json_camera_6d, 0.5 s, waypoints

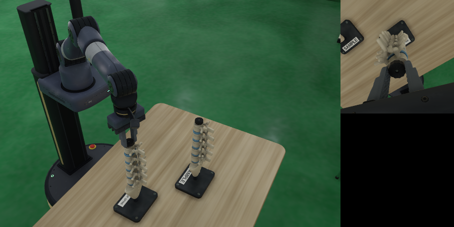R -134 87 1087, 0 78 63, -75 42 -52, 29. Base. Camera 1089, 0 -77 -63
{"arm": {"position": [-0.134, 0.087, 1.087], "rotation": [0.667, 0.470, -0.578, -0.745, 0.422, -0.517], "gripper": 0.029}, "base": [0.000, 0.000, 0.000]}

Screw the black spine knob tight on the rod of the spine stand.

{"arm": {"position": [-0.134, 0.087, 1.087], "rotation": [0.666, 0.467, -0.581, -0.746, 0.426, -0.512], "gripper": 0.040}, "base": [0.000, 0.000, 0.000]}
